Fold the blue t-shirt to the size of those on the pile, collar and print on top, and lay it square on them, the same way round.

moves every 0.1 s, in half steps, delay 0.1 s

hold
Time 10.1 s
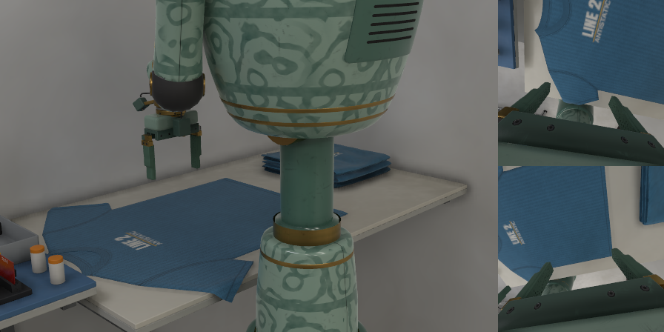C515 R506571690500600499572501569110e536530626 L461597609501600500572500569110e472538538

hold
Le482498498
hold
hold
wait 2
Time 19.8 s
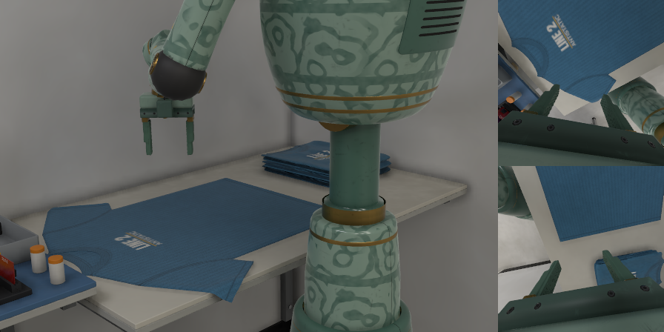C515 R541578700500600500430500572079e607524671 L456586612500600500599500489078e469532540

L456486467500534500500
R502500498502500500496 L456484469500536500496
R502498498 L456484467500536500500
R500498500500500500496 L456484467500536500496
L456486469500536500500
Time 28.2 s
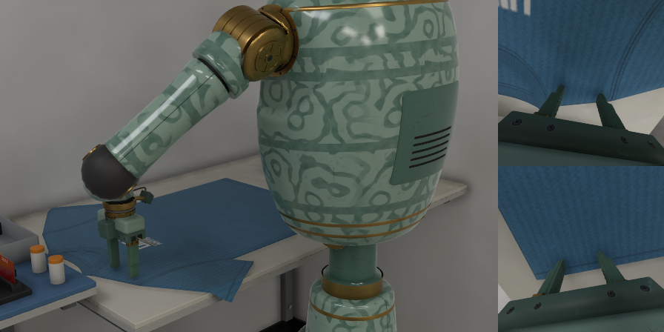C515 R542647697500600500431500572060e611573683 L433647593500600500569500428060e444571524

R500506500 L500506500
R500504500 L502504500
R500504500 L502504500
R500504500 L502504500
R500504500 L500504500
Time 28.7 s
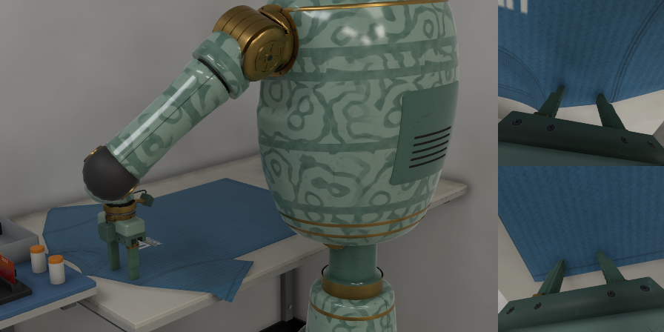C515 R542649697500600500431500572059e610573683 L433648593500600500569500428060e445572524

R500506500 L500504500
L500506500
L500506500
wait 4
R500506500500500500496 L500504500498500500495
hold
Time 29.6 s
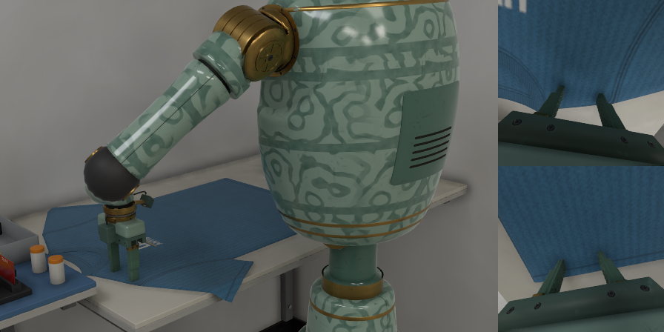C515 R542649697500600500431500572059e610574683 L433649593500600500569500428060e445572525

R502504500 L500504500500500500500
R502504500500500500497
hold
hold
R500504500500500498497 L502506500500500500495
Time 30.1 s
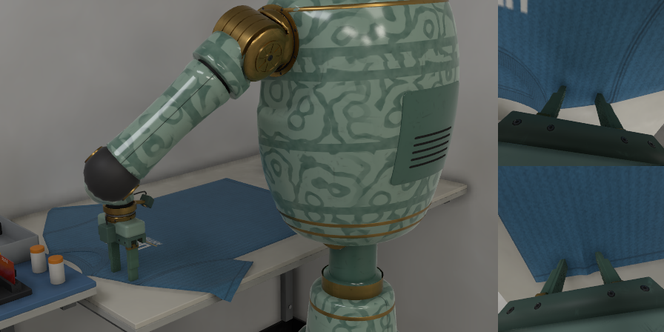C515 R542649697500600500431500572053e610574683 L433649593500600500569500428055e445572525

hold
R500506500500500500500 L500504498
hold
R502504498500500500495 L500506500500500500495
hold
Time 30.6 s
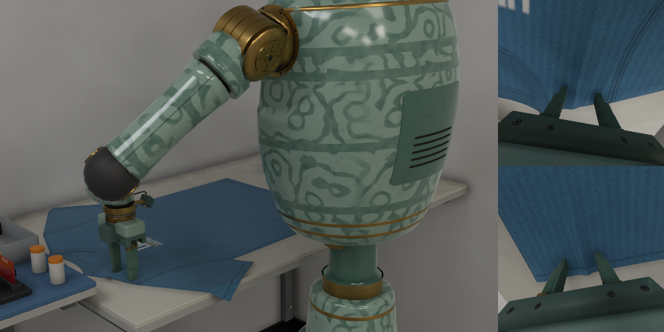C515 R542649697500600500431500572045e610574683 L433649593500600500569500428045e445572525

R502506500500500500495 L502504498498500500495
hold
R502504500500500498495 L500506498500500500495
hold
R500506500500500500497 L500504498500500500497
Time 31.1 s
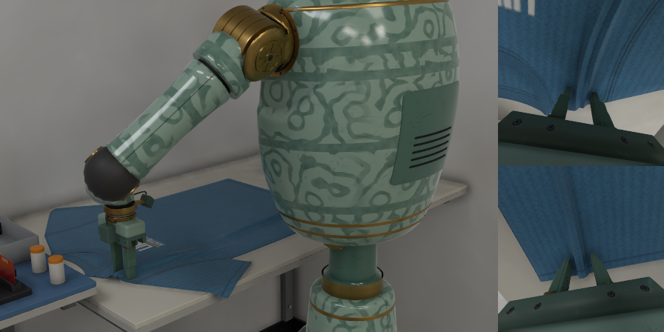C515 R542649697500600500431500572036e610574683 L433649593500600500570500428036e445572524

hold
R502504500500500500497 L500506498498500500497
hold
R500506500500500500495 L500504498500500500495
hold
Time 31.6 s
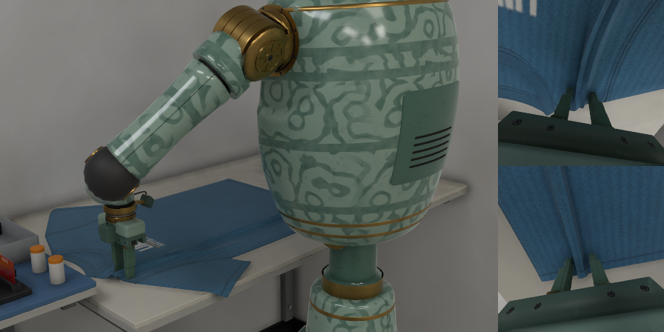C515 R542649697500600500431500572025e610574683 L433649593500600501570500428025e445572524

R502504500500500498495 L500506498498500500495
hold
R500504500500500500497 L502504498500500500497
R502506500
R502506500500500500497 L500506498498500500497
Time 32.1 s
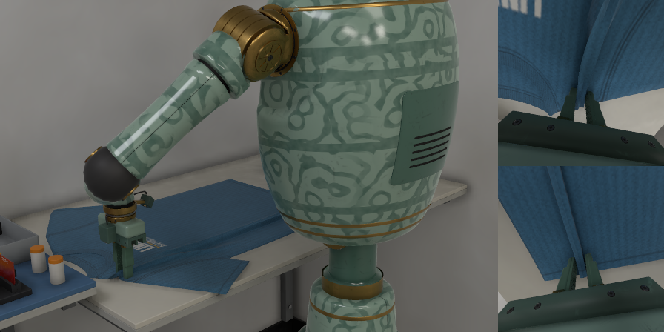C515 R542649697500600500431500572018e610574683 L433649593500600501570501428018e445572524

hold
R502504500500500498494 L500504500500500500495
hold
R500506500500500500497 L500506498500500500496
hold
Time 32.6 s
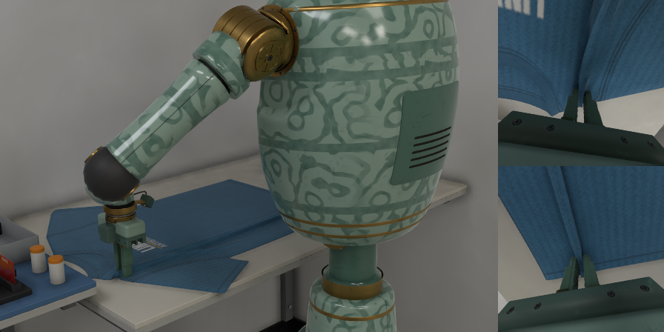C515 R542649697500600500431500572007e610574683 L433649593500600501570501428007e445572524

hold
L500504498
R502504498
hold
L502506498
R502506500
hold
L500504498
R502504500
L500506498
hold
hold
R500506500
L500504498
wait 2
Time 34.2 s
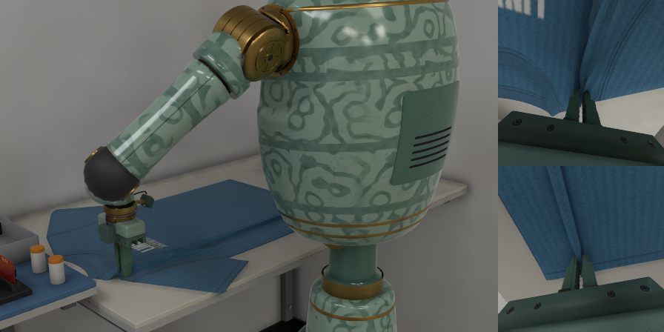C515 R542649697500600500431500572007e610574683 L433649593500600501570501428007e445572524

R502504500 L500506498
hold
hold
L500504498
R502506500
hold
L500506498
hold
hold
L500504498
hold
R502504500
L500506498
hold
hold
R500506500 L500504498
hold
hold
L500506498
R502504500
hold
hold
R502506500 L500504498
hold
hold
L500506498
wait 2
L500504498
hold
R502504500
L500506498
hold
R500506500
L500504498
hold
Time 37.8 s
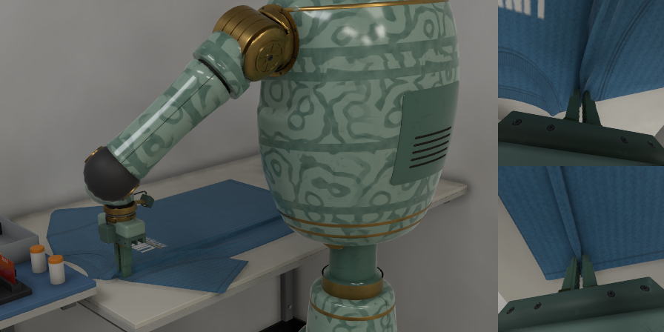C515 R542649697500600500431500572007e610574683 L433649593500600501570501428007e445572524

hold
R502504500 L500506498
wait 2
R500500500 L500500500
R498494502 L498494500
R496484504500500500495 L494486503498500500500
R497474506 L493476505
R495472509 L493472507
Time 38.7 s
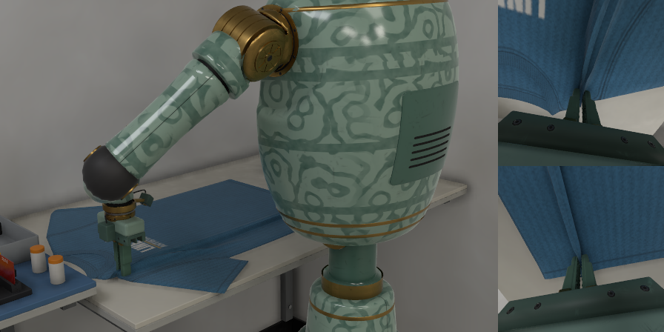C515 R541646698500600500431500572003e610572684 L432647593500600500570500428007e444571525

R495472509 L495472505
R495472507 L493472505
R495472507 L493470505
R495472509 L493472505
R495472507 L493474507
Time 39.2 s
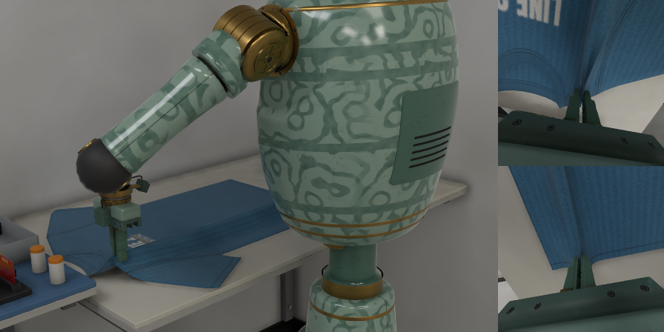C515 R540639700500600500430500572003e610569687 L431639595500600500569500428007e441568525

R496478504500502498500 L495478505
R496486504 L498486502500502498500
R498494502500500500500 L498494500
hold
hold
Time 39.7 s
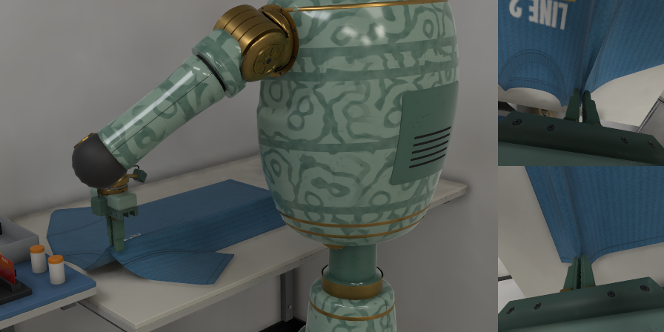C515 R539635701500600500431501572003e609568688 L429635596500600500569499427007e440567526

hold
R500496500 L500496500
R498492502 L498490502500500502500
R497484506502500502500 L495484505
R493478509504500504500 L493478507502500502500
R489470511504500504500 L489470509502498504500
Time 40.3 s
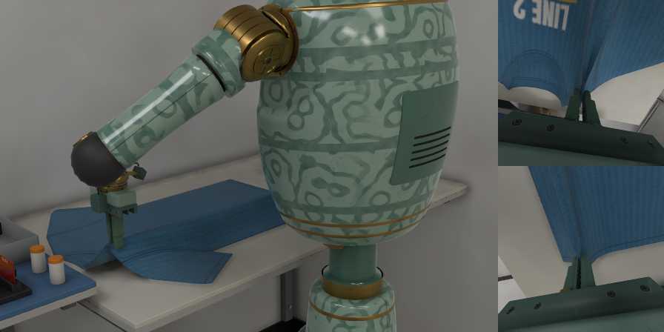C515 R538632702499600501431499572003e609567689 L429632597500600500569500427007e439566526

R487462514504500504500 L485464514505498505500
R486458516504500504500 L484460516504500504500
R484458518504500504500 L484458516504500504500
R482458518505498505500 L482456518505500505500
R482458518505500505500 L482458518505500505500
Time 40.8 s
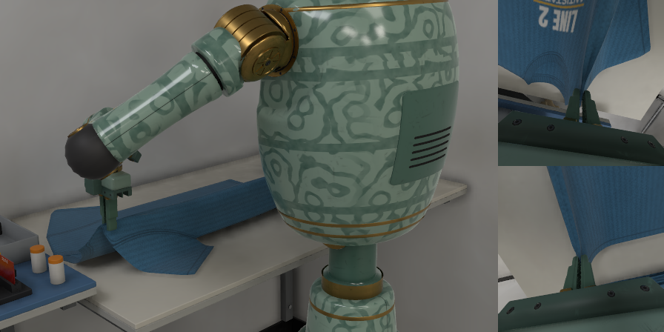C515 R534622707496600505431494572003e608563692 L424622601496600504569506428007e437562527

R482458520505500505500 L480458518505500505500
R482458520505500505500 L480458518505500505500
R480460520507500505500 L480458518505500505500
R480460520506500503500 L480460520507500505500
R480460520504500504500 L480462520506500503500
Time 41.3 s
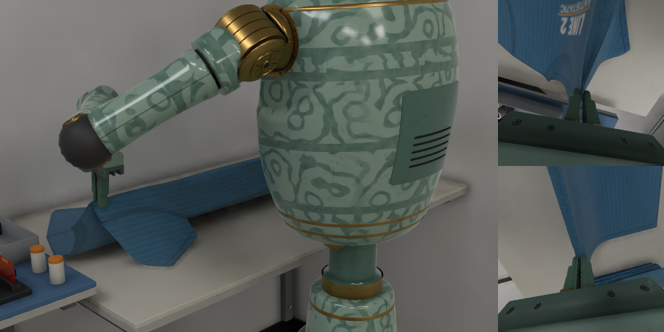C515 R529611712491599510431487571003e605560695 L419611606491599509569513429007e434558530

R480460522507500505500 L478462521505500505500
R480462522507500507500 L478460523505500507500
R478462523507500507500 L478460523507500505500
R478462523507500505500 L476462521507500505500
R476462523507500505500 L476462523505500507500
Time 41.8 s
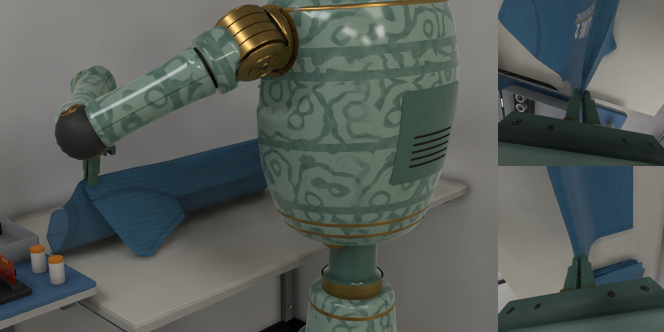C515 R523600718486598515432480571003e601557697 L413600613486598515568520429007e432555534

R477462525507500507500e480498504 L476464523505500507500
R477464527507500507500 L475464525507500505500
R479466525507500505500 L475464523507500505500
R478468523507500505500 L476468521505500505500
R482472518 L482474518505500505500
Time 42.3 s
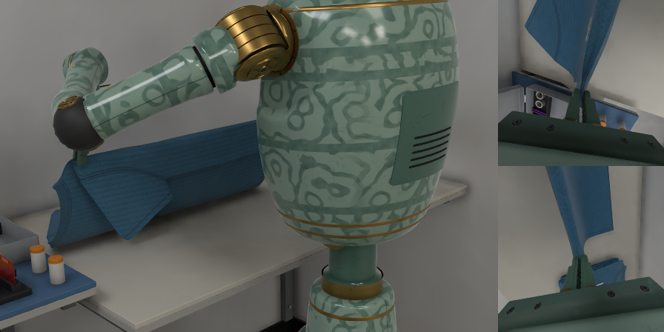C515 R517591725481596520433472569003e595555699 L406591619481596520567527431007e430553539

R486478516502500504500 L488480516504500504500
R491486509502500504500 L489484509502498504500
R495492505 L493490505
hold
R500498502502500500500
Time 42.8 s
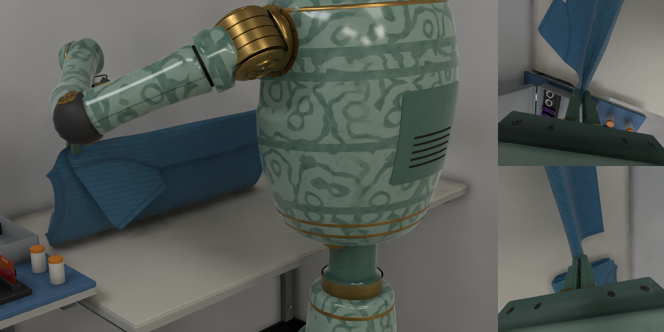C515 R513587728479595522434469569003e593554699 L403587623478595521566530432007e430552542

hold
hold
hold
hold
R502498500 L500498498
